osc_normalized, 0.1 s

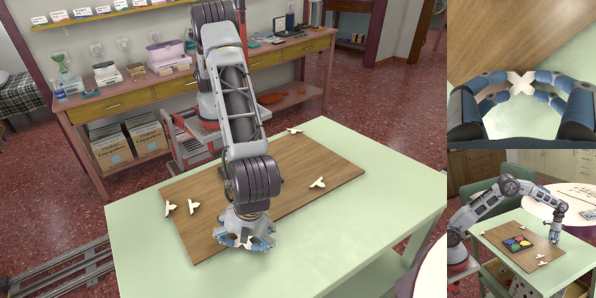R 889 -228 14, -26 -1 -97, 61 77 -17, 39, tips 18 -28 131, 18 27 130, -18 27 130, -18 -27 130. Base. Camera 1244 -395 557, -76 32 -57, 46 88 -12

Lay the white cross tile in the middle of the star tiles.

[0.002, 0.000, 0.037, 0.000, 0.000, 0.000, 0.61, 0.000, 0.007, -0.002, 0.000, -0.009, -0.003, 0.000, -0.009, -0.003, 0.000, 0.010, -0.003, 0.000, 0.000, 0.000]
